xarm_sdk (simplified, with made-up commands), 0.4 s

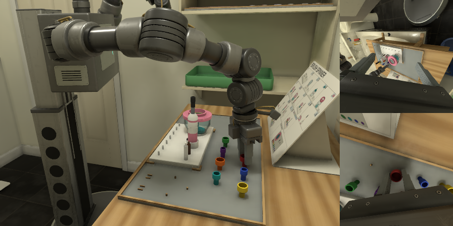R 620 -377 38, 9 2 -100, 24 -97 0, 29. L 340 136 331, -6 -59 -80, 51 67 -53, 110. Base. Camera 420 -1072 440, -3 94 -35, 100 3 -2
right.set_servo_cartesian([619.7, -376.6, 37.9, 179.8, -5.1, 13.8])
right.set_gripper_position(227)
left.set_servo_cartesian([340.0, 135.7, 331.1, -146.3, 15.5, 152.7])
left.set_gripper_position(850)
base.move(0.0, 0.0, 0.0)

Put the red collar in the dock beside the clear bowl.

right.set_servo_cartesian([619.6, -376.2, 60.6, 179.8, -5.1, 13.8])
right.set_gripper_position(171)
left.set_servo_cartesian([339.8, 135.8, 331.1, -146.3, 15.5, 152.7])
